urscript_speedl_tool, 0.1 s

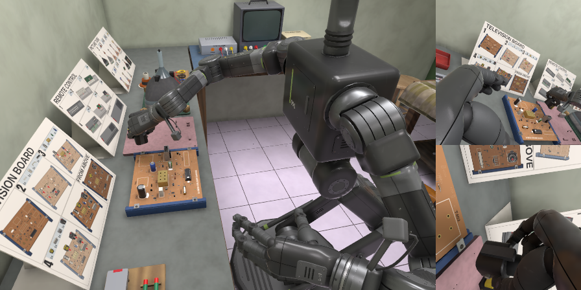R -295 583 852, -30 76 57, -89 0 -46, 27, tips 14 17 124, 15 73 125, 7 45 62, -11 43 56, -22 42 51. L 90 405 323, -23 27 94, 97 7 22, 96, tips 15 12 123, 21 -106 124, 4 -106 125, -13 -107 122, -28 -104 102. Base. Camera 685, 0 60 80, 100 1 0

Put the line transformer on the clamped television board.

speedl(in_tool([0.145, -0.005, -0.040, 0.49, 0.01, 0.61]), a=5) # right
rq_move(223) # right
set_thumb([0.000, 0.000, 0.000]) # right
set_index([0.000, 0.000, 0.000]) # right
set_middle([0.000, 0.000, 0.000]) # right
set_ring([0.000, 0.000, 0.000]) # right
set_little([0.000, 0.000, 0.000]) # right
speedl(in_tool([-0.003, -0.002, -0.003, 0.00, 0.00, 0.00]), a=5) # left
rq_move(0) # left
set_thumb([0.000, 0.000, 0.000]) # left
set_index([0.000, 0.000, 0.000]) # left
set_middle([0.000, 0.000, 0.000]) # left
set_ring([0.000, 0.000, 0.000]) # left
set_little([0.000, 0.000, 0.000]) # left
set_base([0.000, 0.000, 0.00])
